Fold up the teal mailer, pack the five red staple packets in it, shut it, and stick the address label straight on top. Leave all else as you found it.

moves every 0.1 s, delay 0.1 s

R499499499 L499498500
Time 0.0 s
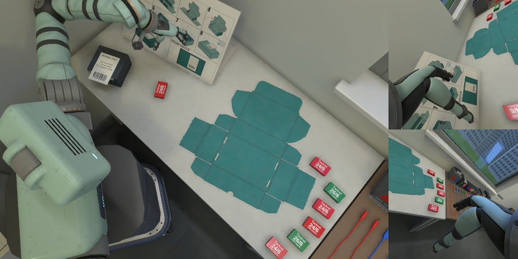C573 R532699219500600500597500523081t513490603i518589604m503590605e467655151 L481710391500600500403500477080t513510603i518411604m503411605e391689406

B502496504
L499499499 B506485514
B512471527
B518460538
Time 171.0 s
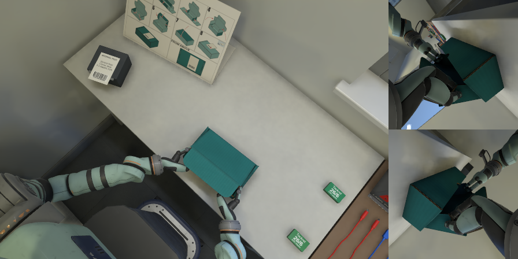C573 R536738280563514576423499564000t513531604i517541605m503542602e519719161 L501738310563514576423501564000t514469603i518460605m504458602e386721273

hold
Rt501518492i498483491
Rt500506498i500494498
R499500500t500499500i500501500m500501500 Lt499479491
R498500499t500499500i500501500m500502500
R497500497500500500500t500499499i499503500m500503500
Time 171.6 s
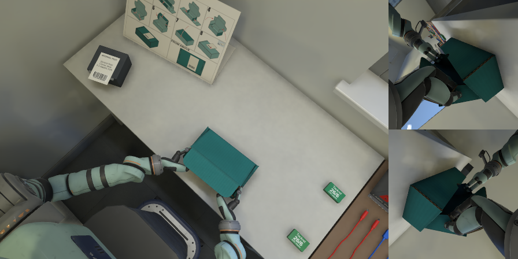C573 R536738280563514577423500563002t513527604i518540605m503542601e519719161 L501738310563514576423501564000t514469603i518460605m503458601e386721273

R492498490t501500499i500504500m500503500
R485496482t501497499i500510500m500506501
R482494478t500493500i500517501m500511503
R482494479t500493501m500510503
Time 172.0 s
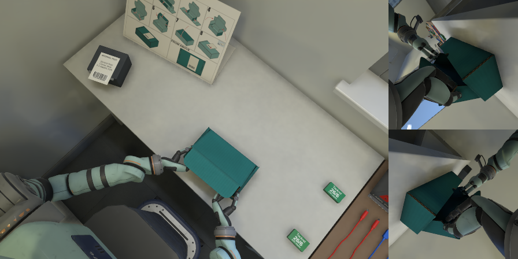C573 R530737274563515576423500563012t513524604i517547605m503549603e513719154 L501738310563514576423501564000t513469603i518460605m503457602e386721273

R489497487t500497501i500510500m500508502 Lt500480491m501502499
Rm500504501e505497495
Re512497499
R501499500e511497499
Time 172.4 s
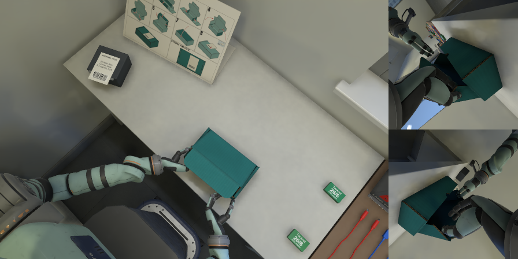C573 R527736270563514576423500563024t513520605i517557605m503557605e513717151 L501738310563514576423500564000t513469603i518460605m504458601e386721273

Re508498500
Re507498500
Re507498500
Re507497500
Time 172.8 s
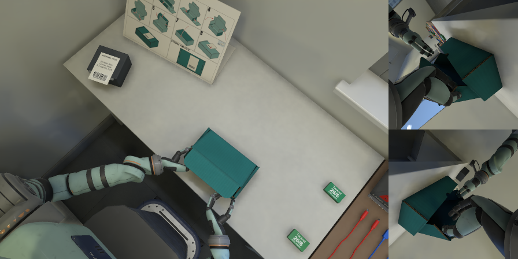C573 R528736270563514577423500563024t513520605i517557605m503557605e516717151 L501738310563514576423500564000t513469603i518460605m504458601e386722273

Re508497500
Re509497500
Re510497500
Re512496501 Lt501480491m500503498
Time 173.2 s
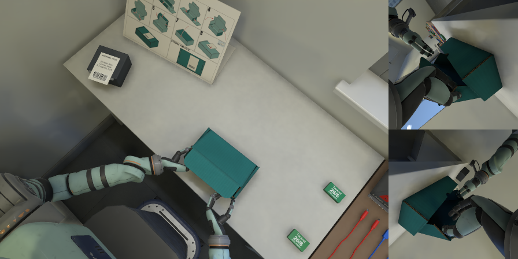C573 R527736270563514577423500563024t513520605i517557605m503557605e520715151 L501738310563514576423500564000t513469603i518460605m504458601e386721273

Re515494502
R503498497499502503500t499498500i500503500m500504500e520491500
R516496485497509514500t499492500i500509500m500509500e522485491
R528493476496516525500t500490500i500510500m500510500e521481483
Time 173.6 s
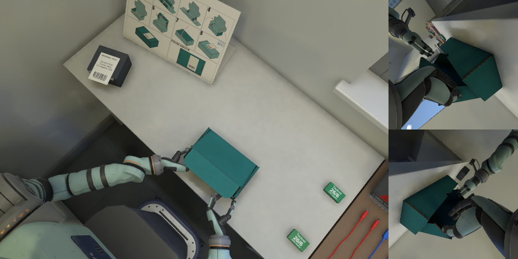C573 R531736268566522572427494568030t513518605i517561605m503561605e528711149 L501738310563514576423500564000t513469603i518460605m505458601e386721273

R528490478495519530500t500492500
R521486485494520531500
R513475496495520530500
R507465505495520530500
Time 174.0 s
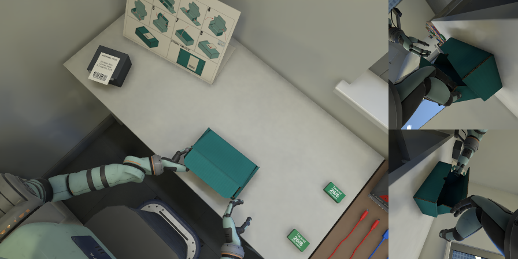C573 R540730260565557550458473587045t513511605i517568605m503568605e536705147 L501738310563514576423500564000t513469603i518460605m505458601e386722273

R505464510494519531500
R504468515494519531500
R499476523494519530500e500519555
R492485531494519530500e490522567
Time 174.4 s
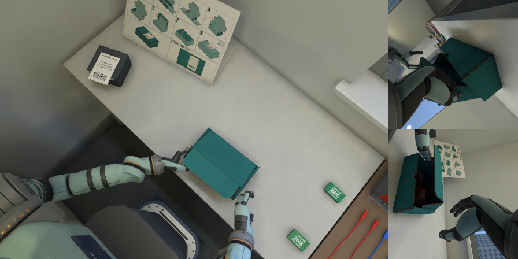C573 R541718267542587527499470596045t513510605i517568605m503568605e539710165 L501738310563514576423500564000t513469603i518460605m505458601e386722273

R485490536494519530500e480521573
R480492537494519530500e472515572
R479495531494519530500e472508561
R479499524494519530500e485498545
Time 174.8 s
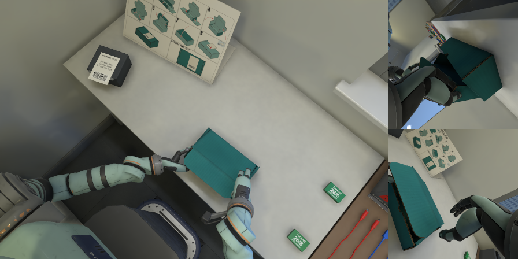C573 R532716282503599512537488592045t513510605i517568605m503568605e529716195 L501738310563514576423500564000t513469603i518460605m505458601e386722272

R480504518494520529500e501492529
R483507514495519528500e509491517 Lt501486495i498514493m500502499
R483510512496515523500e507494509 Lt500496499i499504499m500501500
R483511509497511516500e503497504 L499500499t500501500i500499500m500499500
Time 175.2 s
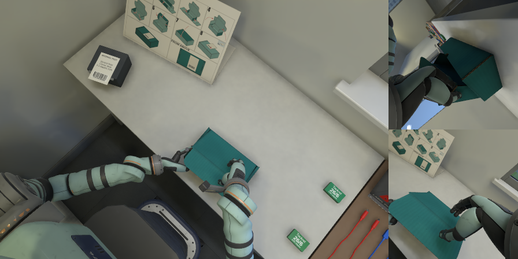C573 R523719289465593508559516579045t513510605i517568605m503568605e530713204 L501738310563514576423500564000t513470603i518459605m505458601e386722272

R484510506499506508500e498500501 L498499498t500501500i501498500m500498500
R486509504 L496499496t500501500i501496501m500498500
R491505502 L490497489t500502500i500497500m500497500
L484495481t500506500i500490500m500493501
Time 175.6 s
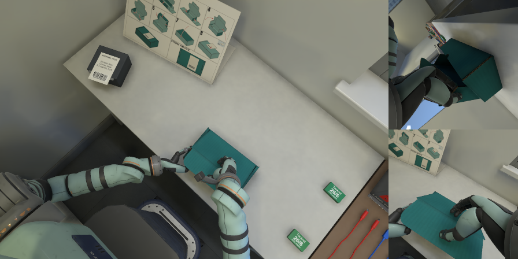C573 R517723292459591508562521576045t513510605i517568605m503568605e529714205 L499738308563514576423500564003t512472604i518458605m505455601e384721270

L482494477t500510500i501481498m500489502
L479494482498500501500t500502501i500488499m499495503
L470496506492499506500t500505501i500490500m499493503
L465497528486499512500t500508501i499491501m499489502
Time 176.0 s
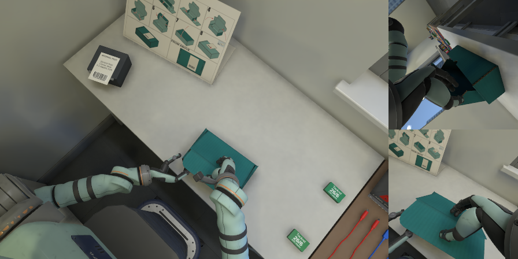C573 R517723291459591509562521576045t513510605i517568605m503568605e529714205 L489736303562521575423500563021t512478604i518443605m504446604e374718265

R500499500500500501500 L472496535483499514500t500514500i500487500m500485500e483488529
Rm500500501 L485494536482499513500t500517500i500484500m500482500e498493534
R500499499500500500500 L504492543482499514500t500519500i500483500m500482500
L522490549483499514500t501515500i500484500m500482500
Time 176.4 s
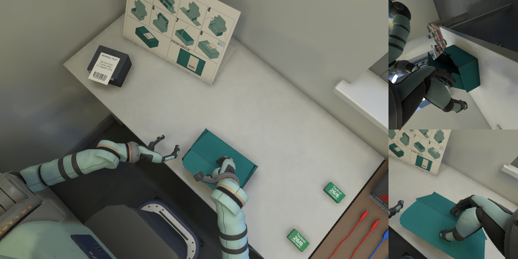C573 R517723291459591509562521576045t513510605i517568605m503569605e529714205 L482736320554552566422501563058t512497605i518426605m504426605e373714283

L535491547483499514500t501510499
L543493539482499514500i500494500e558489558
L546494528482498514500
L547494517483499514500t500501500
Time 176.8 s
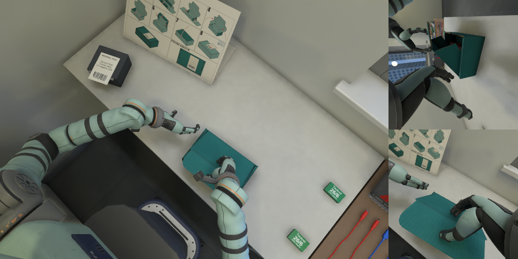C573 R517723292459591509562521576045t513510605i517568605m504568606e529714205 L499734337539578549421502561079t513506604i518414605m504415605e397709308

L547497503483499514500
Rm500499499 L546501492483499514500
L543506484483499514500
L539511480484499512500
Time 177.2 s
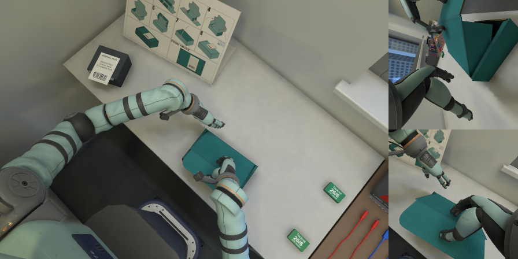C573 R517723291459591509562521576045t513510605i517568605m504568605e529714204 L518736335519595526420500560080t513507604i518414605m504414605e424700317

L530516479490499508500
L520520479495500504500
L511524479
L506524482
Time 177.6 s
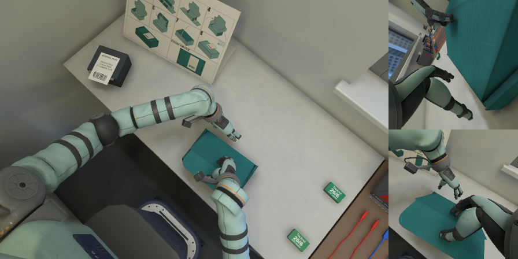C573 R517723291459591509562521576045t513510605i517568605m504568605e529714204 L528746326511598515420500559079t513507604i518414605m504414605e437700313

L503514489
hold
L499499499
hold
Rm499499501
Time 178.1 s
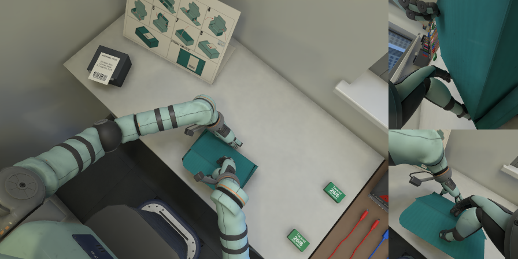C573 R517723291459591509562521576045t513510605i517568605m503568605e529714204 L529750323512598515420500559079t513507604i518414605m504414605e438701311

hold
R499498499 L499498499
L499497499
R499499499
Rm500499500
hold
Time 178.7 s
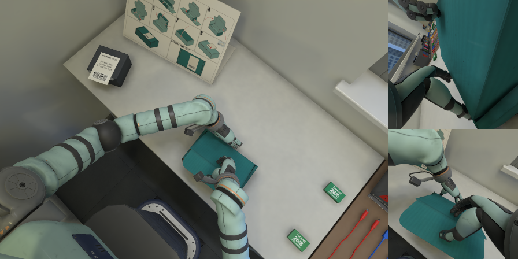C573 R517723291459591509562521576045t513510605i517568605m503568606e529714205 L529750323512598516420500559079t513507604i518414605m504414605e438701311

L499499499
R497501496507499494500m501499499 L497499497500499500500
R495503492519497485500 L493498495500497500500
R495505491525497481500 L493498495500497500500
R496506493525498481500m500501500 L496498496500498500500
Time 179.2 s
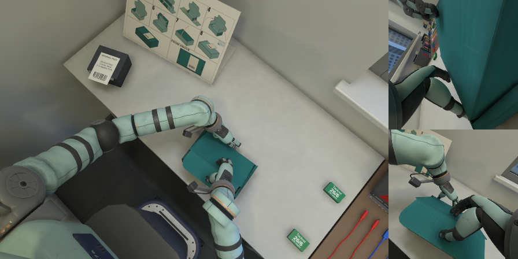C573 R516724290475593528561492579045t513510605i517568605m504567605e528717193 L527750322511598516418500557079t513507604i517414605m504414605e435703311

R498507497523499483500t499501500
R500508500520499485500
R502509503515500489500t499503500
R503510506511500492500
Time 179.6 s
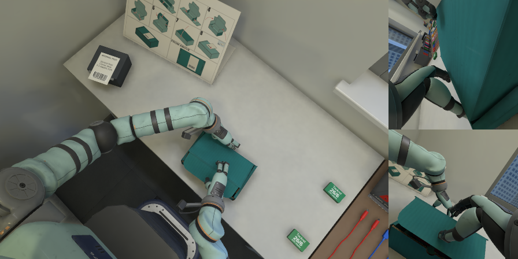C573 R517728291494584554555458572048t514508605i517568605m504568605e526719181 L527750322511598516417500556079t513507604i517415605m504414605e435703311

R506509509504500497500t498504500e505498502 Li501500499
R509509511495500504500t498505500 Li501500499
R507509509494500504500 Li501499499
R503509503499500501500t498506499
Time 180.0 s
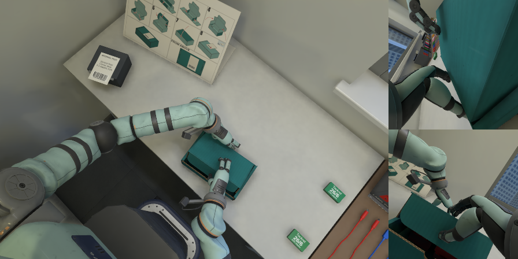C573 R519732294493585552555460573047t513509605i517568605m504568605e529718183 L527750322511598516417500556078t513507604i517417606m504414605e435703311

R499508499500500500500 Li501497498
R498507498498500502500 Li501497498
R499506498496500503500t498504500 Li501496497
R499506498496500503500 Li502495497
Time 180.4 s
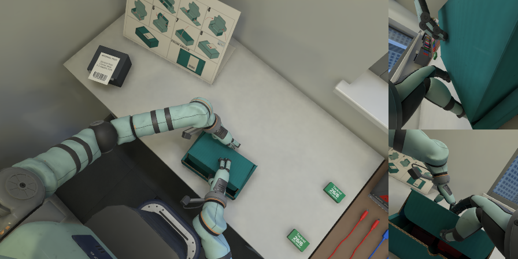C573 R519735294490586550556464574046t513510604i517568605m504571605e528718183 L527750322511598516417500556079t513507604i517416606m504414605e435703311

R498506497496500503500 Li502494496
R497506496495500503500m499495501
R495506494494500504500t500505500i500499500m499499500 Li502496499
R494506491494500505500t501508500i500496500m499497500
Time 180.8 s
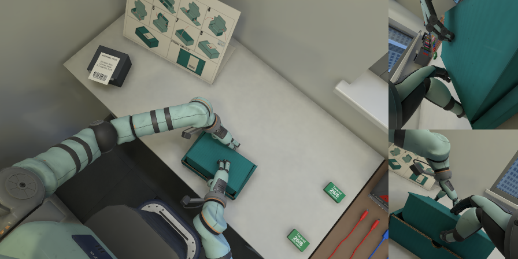C573 R518737292486589544558471576049t511510604i517568605m504574606e528718183 L527750322511598516417500556080t513507604i518411603m504414605e435703311

R494506492490500507500t502508500i500495500 Li501500501
R497506496485500511500e506496514 Li500502502
R499506499483500513500t501505499i500497499m500492499e509494521 Li499504502
R500505500482500514500t501506499i500497499m500491499
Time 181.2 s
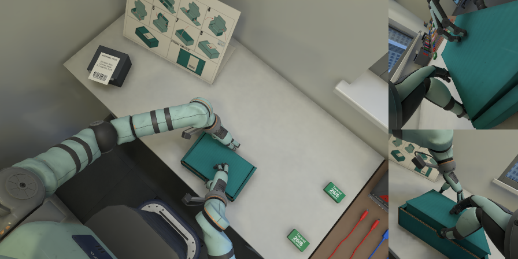C573 R516740290474592527560494579041t513515604i517563605m504575605e530717188 L527750322511598516417500556080t513507604i519412604m504414605e435703311

R500503500486500510500t500502500i500501500m500492500
R499500500494500505500t500493501i500506501 Li499501501
R499499499m499497501
hold
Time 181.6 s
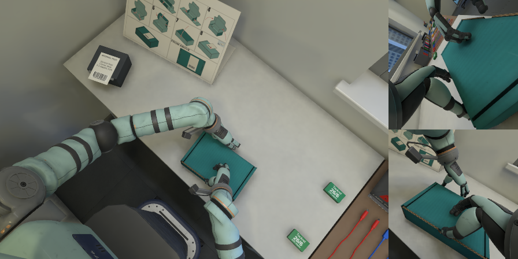C573 R516741289464592516560510579042t513513605i517567606m504569605e531716192 L527750322511598516417500556080t513507604i518414605m504414605e435703311

hold
hold
R499499499t500501500 L500497500i500499500m500501500
R499492499t500507500i500494500m500494501 L502492503t500493500i500504500m500507500
